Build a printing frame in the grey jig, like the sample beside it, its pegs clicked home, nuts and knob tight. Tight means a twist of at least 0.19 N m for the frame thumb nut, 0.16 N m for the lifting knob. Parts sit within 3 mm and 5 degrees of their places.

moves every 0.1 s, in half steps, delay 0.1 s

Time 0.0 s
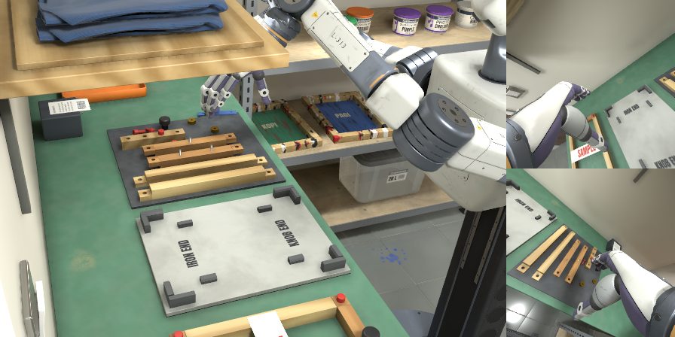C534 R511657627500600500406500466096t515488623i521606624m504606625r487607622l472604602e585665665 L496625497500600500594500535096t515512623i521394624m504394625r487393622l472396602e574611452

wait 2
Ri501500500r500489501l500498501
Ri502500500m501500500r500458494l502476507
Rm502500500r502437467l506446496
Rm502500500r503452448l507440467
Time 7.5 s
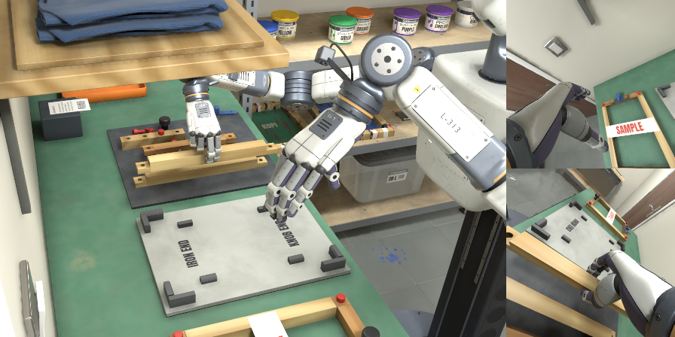C534 R480699570499600500535500406025t515525624i523564625m506564625r490541557l478541552e538678621 L522625427500600500583500556096t515512623i521394624m504394625r487393622l472396602e606621409

hold
R500500500
hold
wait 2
B500497505
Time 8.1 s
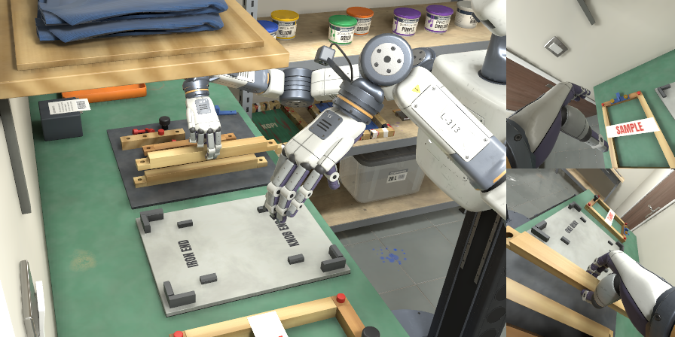C534 R480697570500600500535500406025t515525624i523564625m506564625r490543556l478542551e537676621 L522625427500600500583500556096t515512623i521394624m504394625r487393622l472396602e606621409

B500490519
B500481538
B499475551
B499474552
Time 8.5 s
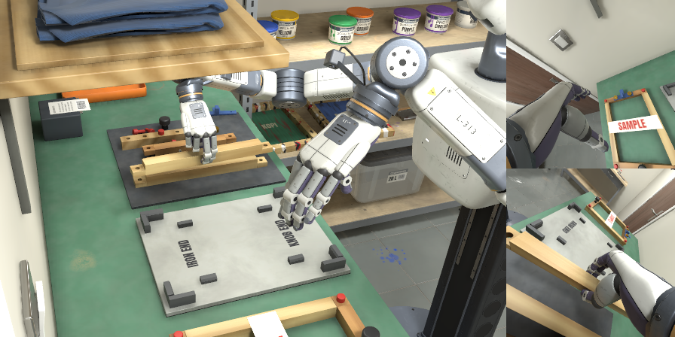C534 R476697562500600500542500409025t515525624i523564625m506564625r490543556l478542551e532676619 L529625423500600500579500562096t515512623i521394624m504394625r487393622l472396602e612621411

B498479542
B498488525
hold
hold
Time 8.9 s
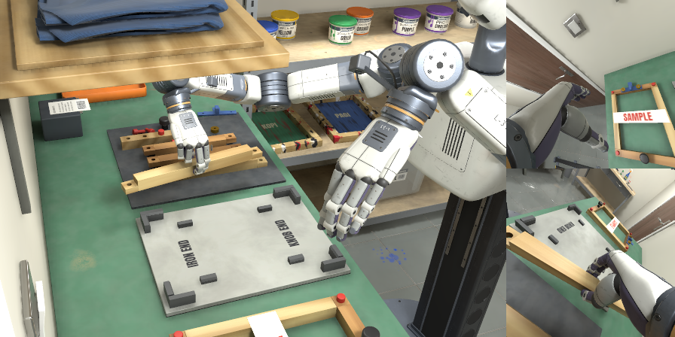C534 R473697552500600499551500414025t515525624i523564625m506564625r490543556l478542551e520676613 L540624419500600500572500569096t515512623i521394624m504394625r487393622l472396602e625621417

hold
hold
hold
hold
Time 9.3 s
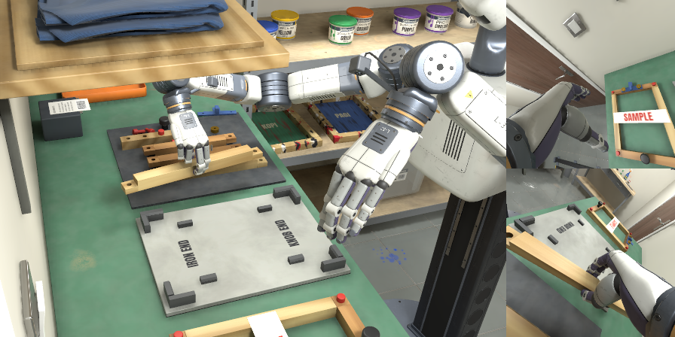C534 R473697552500600499551500414025t515525624i523564625m506564625r490543556l478542551e520676613 L539625419500600500572500569096t515512623i521394624m504394625r487393622l472396602e625621416

hold
R501498496
R510488482500502500500
R521482462
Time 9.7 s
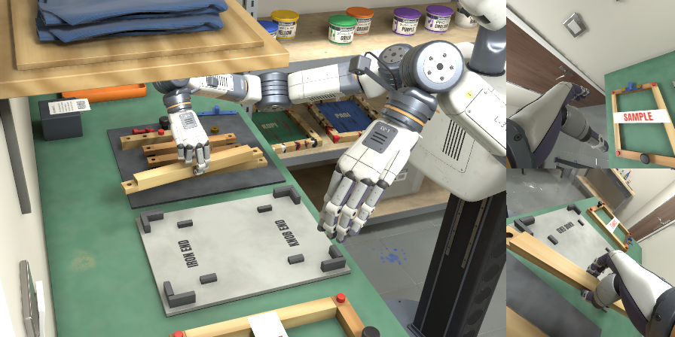C534 R473697552500600499550500414025t515525624i523564625m506564625r490543556l478542551e520676613 L539625419500600500572500569096t515512623i521394624m504394625r487393622l472396602e625621416

R539494429500504500500
R553514404500508500500
R563528388500510500500
R560528388500508500500
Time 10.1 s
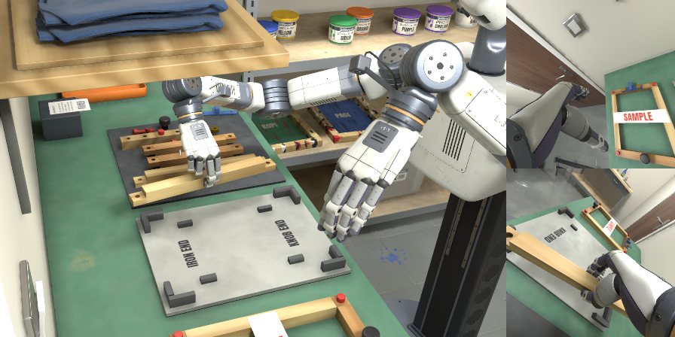C534 R482698536500600500547500412025t515525624i523564625m506564625r490543556l478542551e520679609 L539625419500600500572500569096t515512623i521394624m504394625r487393622l472396602e625621417

R562528387500508500500
R563526388500508500500
R563526388500508500500
R562526387500508500500
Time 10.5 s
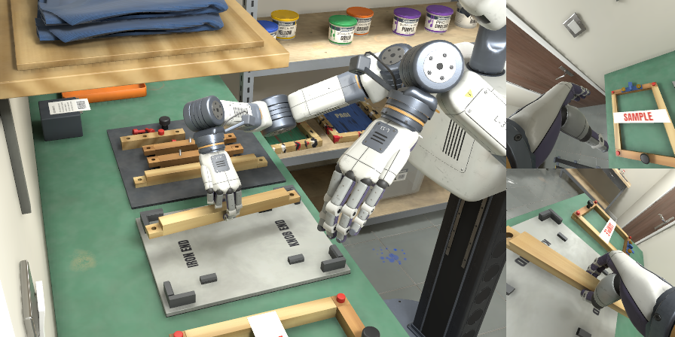C534 R495704513500600500542500409025t515525624i523564625m506564625r490543556l478542551e522686598 L539625419500600500572500569096t515512623i521394624m504394625r487393622l472396602e625621417

R559526392499510499500
R556524398497508500500
R546520416499506501500
R536514435500504500500
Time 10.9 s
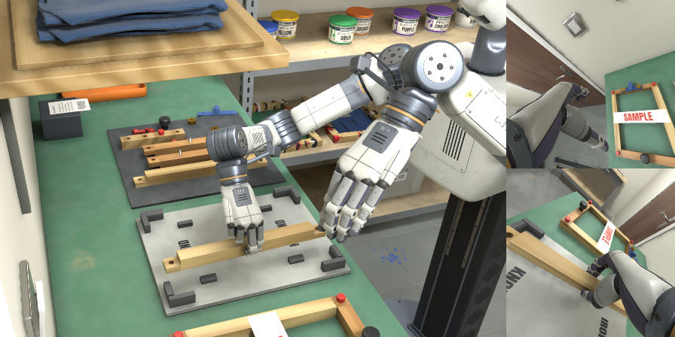C534 R507709492500600500536500407025t515525624i523564625m506564625r490543556l478542551e524690584 L539625419500600500572500569096t515512623i521394624m504394625r487393622l472396602e625621417

R520508463500504500500
R508502483
hold
R501500501
